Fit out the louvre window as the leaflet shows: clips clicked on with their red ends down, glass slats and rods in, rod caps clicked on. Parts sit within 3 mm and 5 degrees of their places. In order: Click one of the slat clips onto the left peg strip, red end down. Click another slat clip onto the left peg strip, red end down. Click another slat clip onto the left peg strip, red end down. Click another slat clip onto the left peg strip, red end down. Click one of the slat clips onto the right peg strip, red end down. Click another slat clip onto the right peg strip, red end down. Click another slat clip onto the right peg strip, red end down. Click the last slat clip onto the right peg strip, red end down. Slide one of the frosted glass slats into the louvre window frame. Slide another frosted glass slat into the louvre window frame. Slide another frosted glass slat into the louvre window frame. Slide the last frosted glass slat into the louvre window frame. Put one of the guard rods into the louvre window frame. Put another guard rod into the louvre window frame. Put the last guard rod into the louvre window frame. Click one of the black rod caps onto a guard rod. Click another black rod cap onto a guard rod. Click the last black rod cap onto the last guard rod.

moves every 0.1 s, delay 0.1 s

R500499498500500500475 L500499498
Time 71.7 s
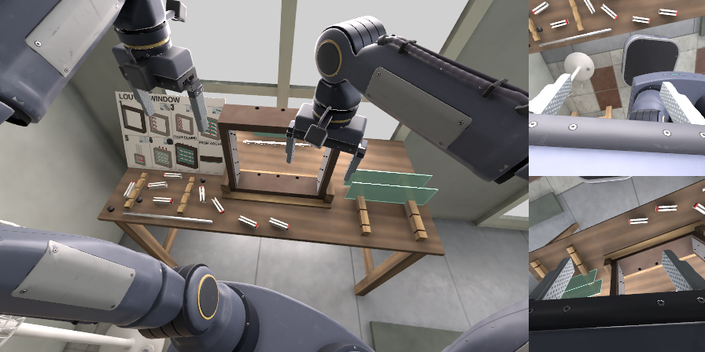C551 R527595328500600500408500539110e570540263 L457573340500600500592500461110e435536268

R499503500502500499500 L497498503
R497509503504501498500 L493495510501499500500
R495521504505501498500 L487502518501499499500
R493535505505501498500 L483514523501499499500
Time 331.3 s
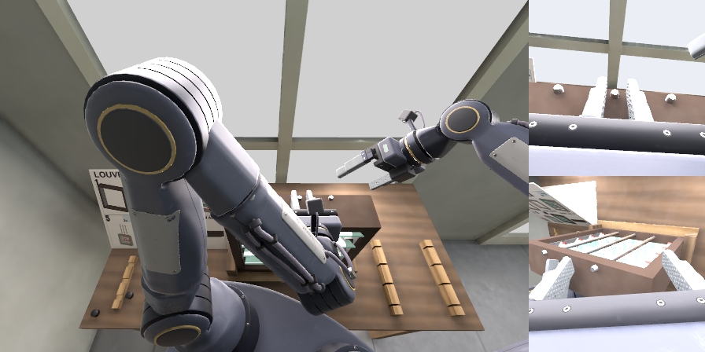C551 R554615335446583511584553509110e617567257 L520617327499535594600501501024e475536293

L499502499
hold
hold
L499500499500500500476
hold
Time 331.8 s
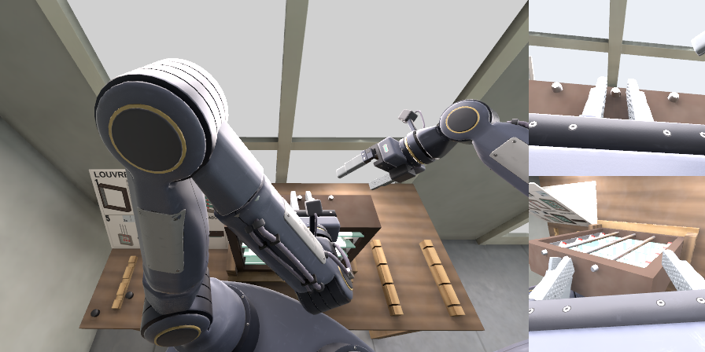C551 R554615335446583511584553509110e617567257 L520618328499535594600501501024e477537294

hold
hold
hold
L499499500
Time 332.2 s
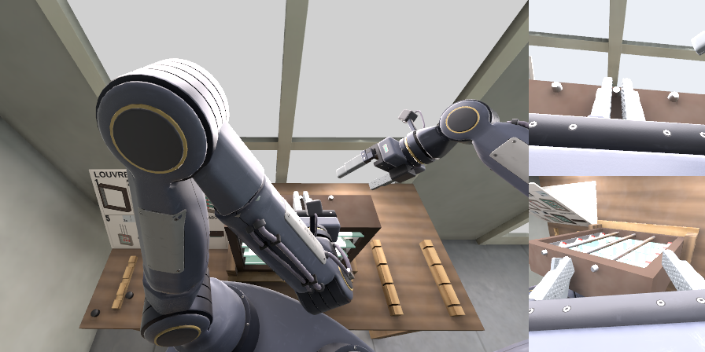C551 R554615335446583511584553509110e617567257 L520618328499535594600501501011e477537294

hold
hold
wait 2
L499495499
L499490499
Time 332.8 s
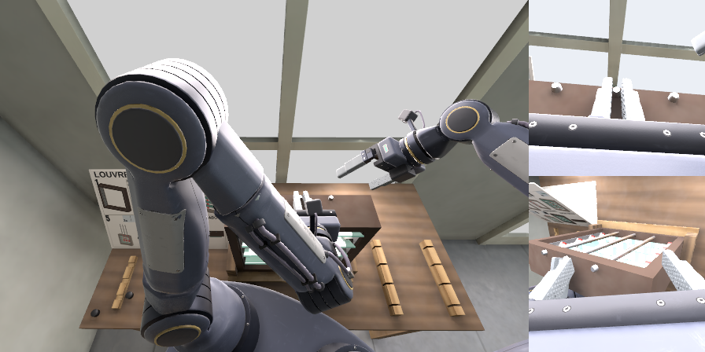C551 R554615335446583511584553509110e617567257 L520618328499535594600501501011e477537294

L499486499
L499486499
L499494499501500499500
L499503499
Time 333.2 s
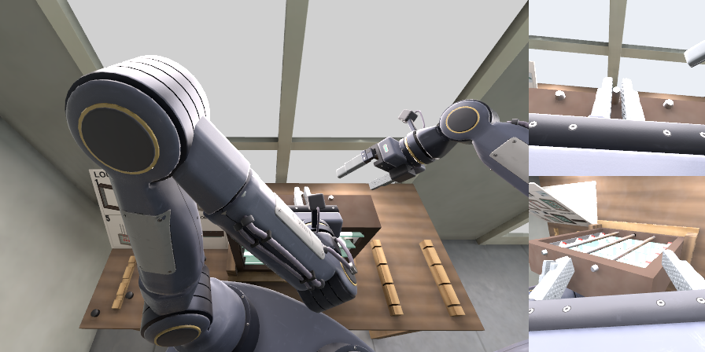C551 R554615335446583511584553509110e617567257 L520613328499535594600501501011e472536293

L499507499
L499506499
L499504499
hold
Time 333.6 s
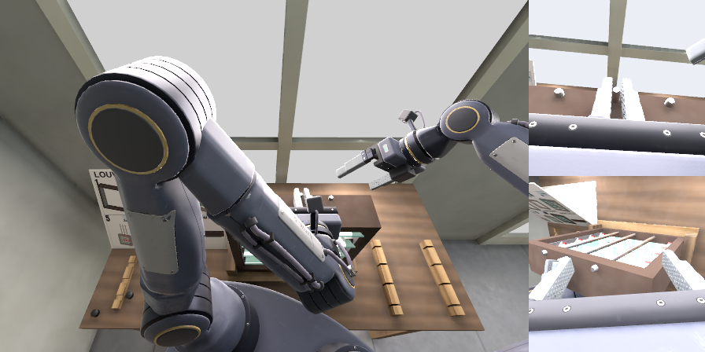C551 R554615335446583511584553509110e617567257 L520615328499534594600500501011e474536293

L499500500
hold
hold
hold
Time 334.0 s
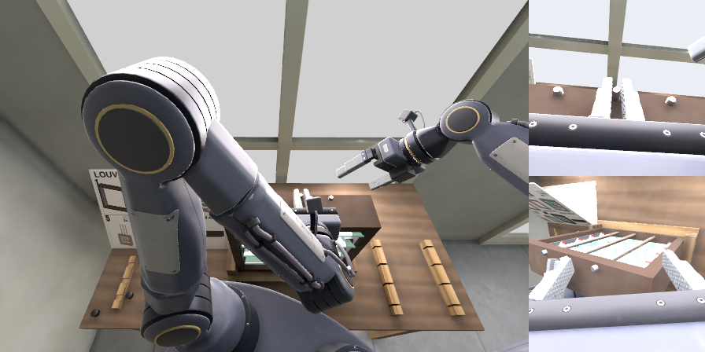C551 R554615335446583511584553509110e617567257 L520616328499534594600500501011e475536293

L499501499500500501500
L500503499499500503500
L500504499
L499503499
L499503499
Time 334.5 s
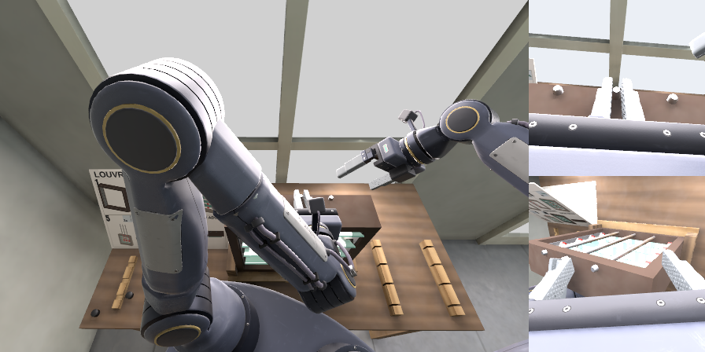C551 R554615335446583511584553509110e617567257 L521617328498535594600502501011e476537294

L499504499
hold
hold
hold
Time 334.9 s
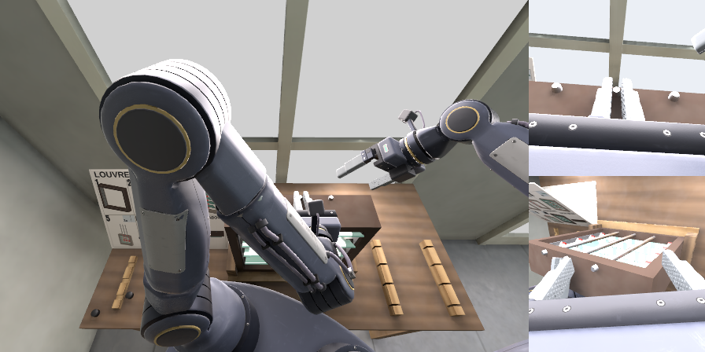C551 R554615335446583511584553509110e617567257 L521618328498534594600502501011e478537294

L499502500499500500513
hold
hold
hold
hold
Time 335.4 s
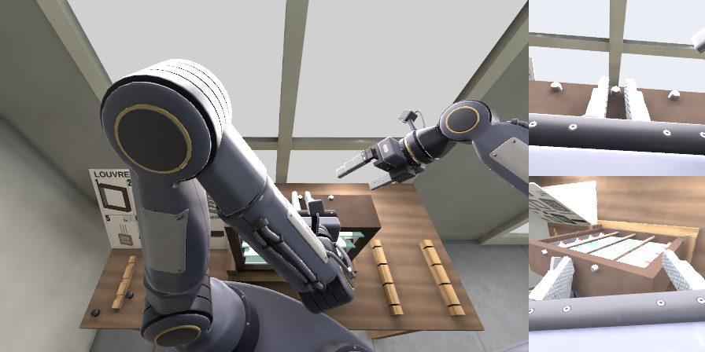C551 R554615335446583511584553509110e617567257 L521619328498535594600503501024e478537294

hold
L499496497
L499491494
L499485491
